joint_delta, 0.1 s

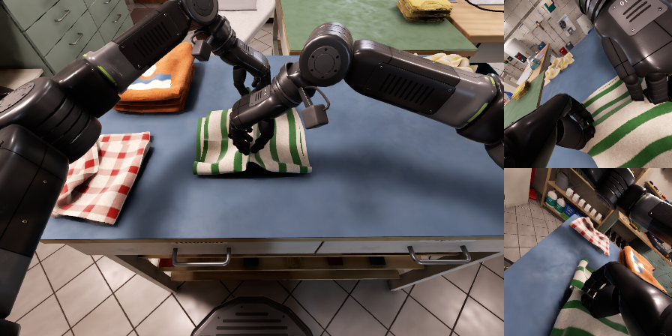R joints 90 32 -79 103 98 -63 -17, 439 0 927, 0 0 -100, 7 100 0, 0, tips 16 42 122, 21 56 125, 4 55 124, -12 52 122, -28 54 109. L joints 89 13 -70 56 101 -76 -49, 594 0 926, 0 0 -100, -4 100 0, 0, tips 17 -42 122, 22 -56 125, 4 -55 124, -12 -52 122, -28 -54 109. Torso joints 228. Base. Head 0 49. Camera 122 -1 1304, 58 0 -82, 0 -100 0

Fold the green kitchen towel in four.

R504498502499503497502501t501505498i500496498m500499499r500500500l500500500 L503500501499501497501500t500493498i499506498m500501500r500500500l500500500 E500499
